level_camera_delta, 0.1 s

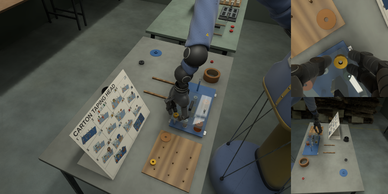R 158 802 642, 0 100 0, -51 0 86, 30, tips 0 -27 177, 15 26 178, -15 25 178. Base. Camera 903, 0 73 69, 100 0 0

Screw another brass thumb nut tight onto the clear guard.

R501500501500451500499t500500500i500500500m500500500 B500500500
